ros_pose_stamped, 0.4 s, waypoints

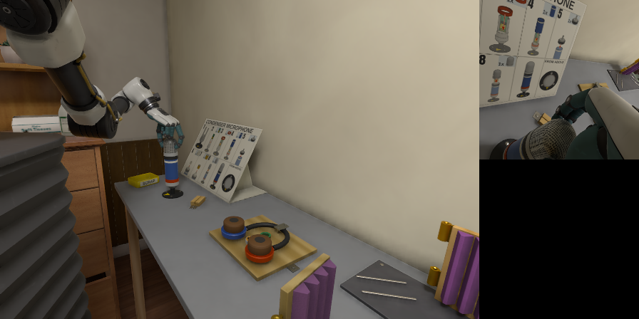R 554 -264 201, 0 0 -100, -25 -97 0, 42, tips 14 17 124, 24 75 126, 6 74 125, -10 42 56, -22 41 51. Base. Camera -410 -451 402, 96 -7 -26, -7 -100 2
pose: {position: {x: 0.5535, y: -0.2645, z: 0.2010}, orientation: {x: 0.992, y: -0.126, z: 0.000, w: 0.002}}
gripper: {position: 0.0421}
thumb: {thumb_x: 0.0143, thumb_y: 0.0175, thumb_z: 0.1243}
index: {index_x: 0.0241, index_y: 0.0750, index_z: 0.1256}
middle: {middle_x: 0.0063, middle_y: 0.0742, middle_z: 0.1254}
ring: {ring_x: -0.0102, ring_y: 0.0417, ring_z: 0.0561}
little: {little_x: -0.0216, little_y: 0.0413, little_z: 0.0511}
base: {forward: 0.0000, left: 0.0000, turn_left: 0.000}

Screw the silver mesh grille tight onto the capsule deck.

pose: {position: {x: 0.5550, y: -0.2650, z: 0.2017}, orientation: {x: 0.999, y: 0.049, z: 0.000, w: 0.001}}
gripper: {position: 0.0519}
thumb: {thumb_x: 0.0142, thumb_y: 0.0113, thumb_z: 0.1245}
index: {index_x: 0.0241, index_y: 0.0808, index_z: 0.1258}
middle: {middle_x: 0.0062, middle_y: 0.0799, middle_z: 0.1258}
ring: {ring_x: -0.0102, ring_y: 0.0417, ring_z: 0.0571}
little: {little_x: -0.0216, little_y: 0.0413, little_z: 0.0521}
